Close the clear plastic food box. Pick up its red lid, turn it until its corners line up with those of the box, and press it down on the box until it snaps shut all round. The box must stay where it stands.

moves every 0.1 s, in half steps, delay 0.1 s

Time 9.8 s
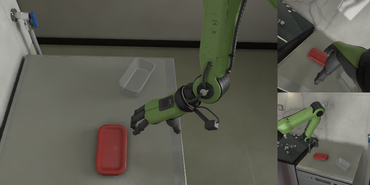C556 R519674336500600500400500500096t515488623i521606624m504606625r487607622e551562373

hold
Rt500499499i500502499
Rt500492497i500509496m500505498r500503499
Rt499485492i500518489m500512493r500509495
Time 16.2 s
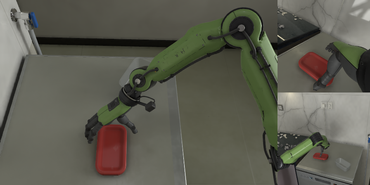C556 R487702344504595470403497477096t515475615i521618617m504619618r487620614e566615375

hold
R500526497507504500500t500505503i500492505m500492505r500493505
R500548497512508501500t500511507i500488507m500487507r500488507
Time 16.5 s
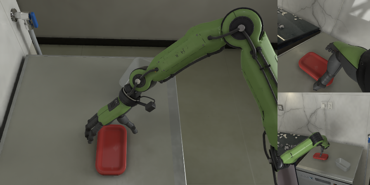C556 R487702344504595470403497477096t515475615i521618617m504619618r487620614e566615375

R500552497513510499500t500511507i500488507m500487507r500488507
R500542497512508501500i500488504m500488503r500488503
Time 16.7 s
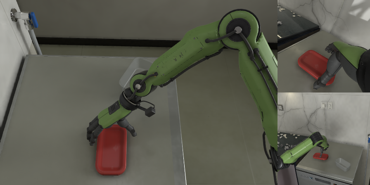C556 R487707344503597474402498480096t515480619i521612621m504612622r487613618e564615373

R500530497509506501500t500510503i500489502m500489501r500489501
R501520498506504499500t500503501i500502499m500501500r500495500
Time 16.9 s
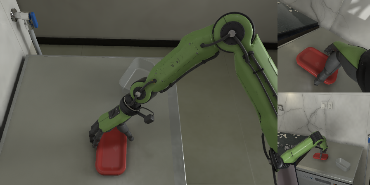C556 R487712344502598478401499483096t515486622i521604625m504604625r487605621e561616372

R500512500503502500500t500508502i500501500m500501500r500498500
R500508500t500509503i500497502m500500501
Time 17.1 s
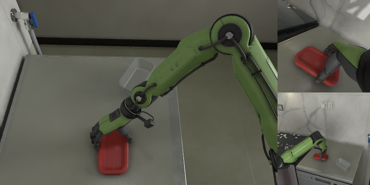C556 R487714344502598480401499485096t515488623i521602624m504600625r487600621e559616371

Ri500493503m500497500r500499500
Rt500512502i499488503m500494500r500495500
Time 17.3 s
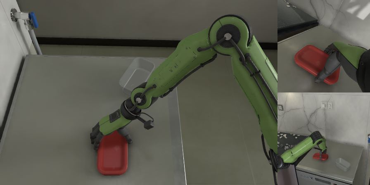C556 R487715344502598481401499485096t515491624i521604624m504602625r487600621e559616371

Rt500513503i499487503
hold
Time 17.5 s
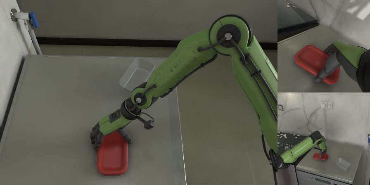C556 R487714344502598481401499485096t515491624i521604625m504601626r487599621e559616371

R501502498500500500500t500514503i500491502r500497501
Rm500497500r500497501
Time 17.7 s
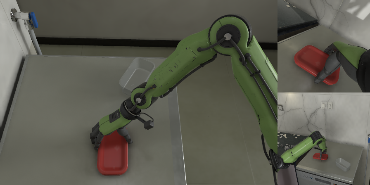C556 R487715344502598481401499485096t515490624i521602625m504600625r487597621e559616371

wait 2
R500498500
R500492500497498500500
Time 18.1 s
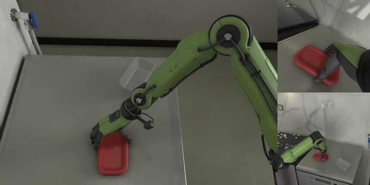C556 R487715344502598481401499485096t515490624i521602625m504600625r487597622e559616371

R502482501494496501500
R502470501493494500500t498514503i500491502r500498500
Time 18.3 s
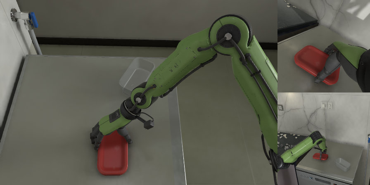C556 R487714344502598481401499485096t515490624i521602625m504600625r487597622e559616371

R500462503490492500500
R500458503490492500500
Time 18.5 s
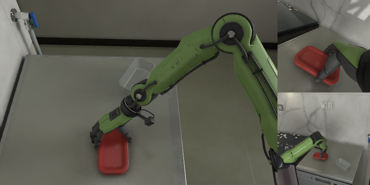C556 R487711344502597478402498483096t515490624i521602625m504600625r487597622e561616372

R502472501
R500488500498498499500t501514503
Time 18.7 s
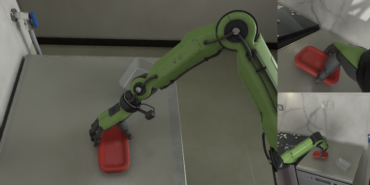C556 R487707344503597474402497480096t514490624i521602625m504600625r487598621e564615374

R500500500498500499500
R498502499
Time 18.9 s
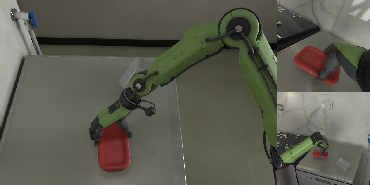C556 R487705344503596474402497479096t514490624i521602625m504600625r487598621e564614374

hold
hold
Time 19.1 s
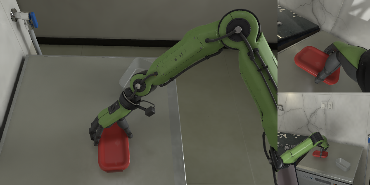C556 R487706344503596473402498479096t515490624i521602625m504600625r487598621e565615374

R501494498
R500484500e500484500
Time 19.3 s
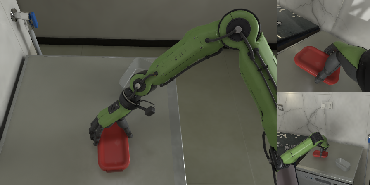C556 R487705344503596473402498479096t515490624i521602625m504600625r487598621e565615374

R500470500e500468500
R501458498e500458500
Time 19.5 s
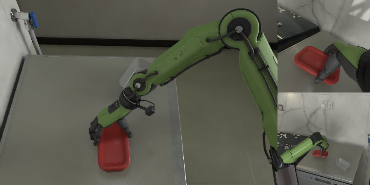C556 R487704344503596473402497479096t515490624i521602625m504600625r487598621e565614374

R501452498e502456501
R502444501e503452500
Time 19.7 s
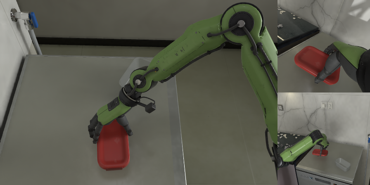C556 R487699344503596473402497479096t515490624i521602625m504600625r487598621e565609374

R502444501e503452500
R502452501e500454500
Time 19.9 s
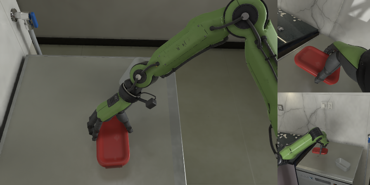C556 R487694344503596473402497479096t515490624i521602625m504600625r487598621e565604374

R503454500e500456500
R503454500e500454500
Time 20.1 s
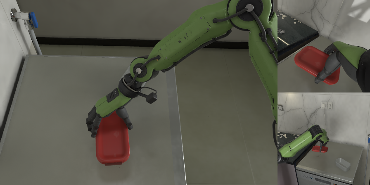C556 R487688344503596472402497479096t515490624i521602625m504600625r487598621e565599374

R503454500e500456500
R502452501e500454500
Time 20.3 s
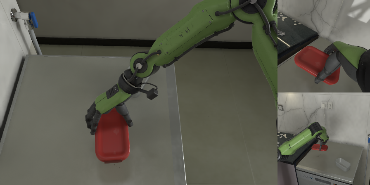C556 R487683344503596472402497479096t515490624i521602625m504600625r487598621e565594374

R502454501e500454500
R502454501e500454500
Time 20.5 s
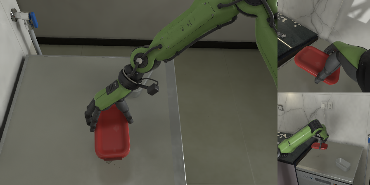C556 R487678344503596472402497479096t515490624i521602625m504600625r487598621e565589374

R503454500e500454500
R503452500e500454500
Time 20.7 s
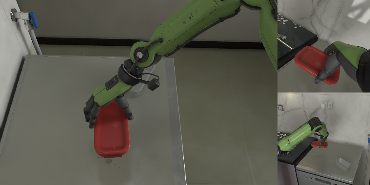C556 R487673344503596472402497479096t515490624i521602625m504600625r487598621e565584374

R503452500e500454500
R503452500e500454500
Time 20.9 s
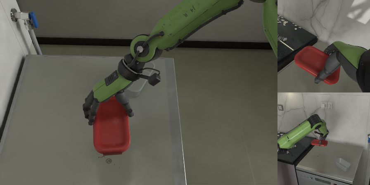C556 R487668344503596472402497479096t515490624i521602625m504600625r487598621e565579374

R502460501e498456499
R502470501t501512503i499491502r501497501e496462499
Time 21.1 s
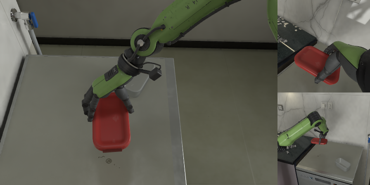C556 R487663344503596472402497479096t515490624i521602625m504600625r487598621e565574374

R500482500e497478500
hold
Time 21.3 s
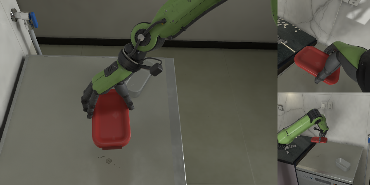C556 R487660344503596473402497479096t515490624i521602625m504600625r487598621e565570374

Rt500513503r500499500
hold
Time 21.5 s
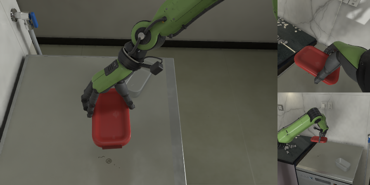C556 R487659344503596473402498479096t515489624i521601625m504600625r488597622e565569374

hold
R501498498
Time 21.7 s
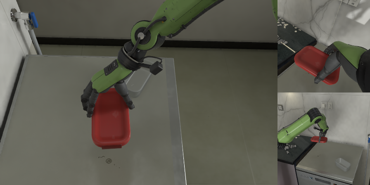C556 R487659344503596473402497479096t515490624i521602625m504600625r488598622e565569374

R500504510498500499500
R502516538492502494500
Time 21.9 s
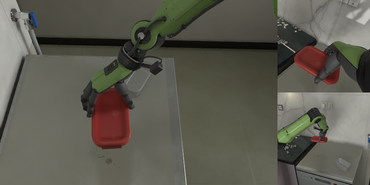C556 R487659344503596473402497479096t515490624i521602625m504600625r488598622e565569374

R505528568486506492500
R509536590483510490500
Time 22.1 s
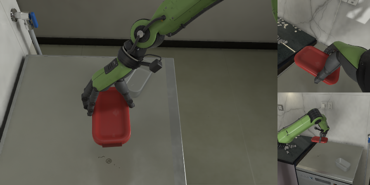C556 R487661347505595471402499480096t515490624i521602625m504600625r488598622e565572376

R512538603484512491500
R515538605489514492500t499512502r500498500
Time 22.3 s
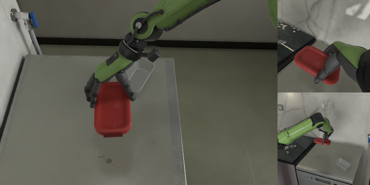C556 R488664356507593464401501483096t515490624i521602625m504600625r488598622e567578381

R516538603493518493500
R516538603497520493500
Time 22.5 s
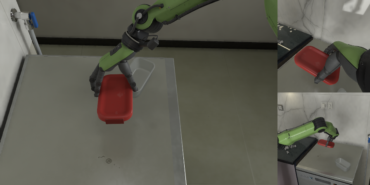C556 R490669368507591459401503488096t515490624i521602625m504600625r488598622e570585385

R518538602500522493500
R517538599503524492500
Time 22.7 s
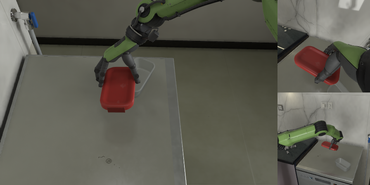C556 R492673379507590457400505495096t515490623i521601625m504600625r488597621e571590388

R517538592506524492500
R516536581509522491500
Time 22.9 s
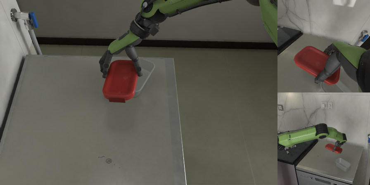C556 R494677389505590456400508504096t515490623i521601625m504600625r488597621e572594389

R515530568510520493500
R512526555509516494500
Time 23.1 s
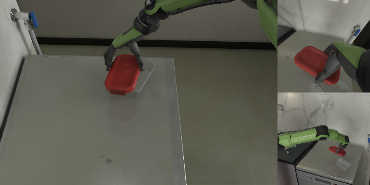C556 R496681398504591458401511512096t515490623i521601625m504600625r488597621e572596390

R511520540506512495500
R505510521
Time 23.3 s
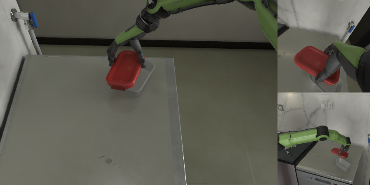C556 R497683405504592461403512519096t515490623i521601625m504600625r488597621e572598390

hold
hold
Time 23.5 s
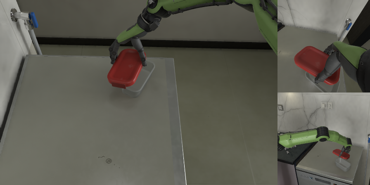C556 R498685407504592461403513522096t515490623i521601625m504600625r488597621e572599390

R501500498
R507506507500504497500
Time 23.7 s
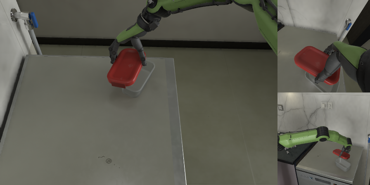C556 R498685407504592462403513522096t515490623i521601625m504600625r488597621e572599390

R522522524499512492500
R535536537498518486500
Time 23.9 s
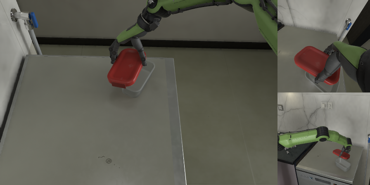C556 R499685408505592462404514523096t515490623i521601625m504600625r488597621e572599390

R535542537501518486500
R527542527504512488500
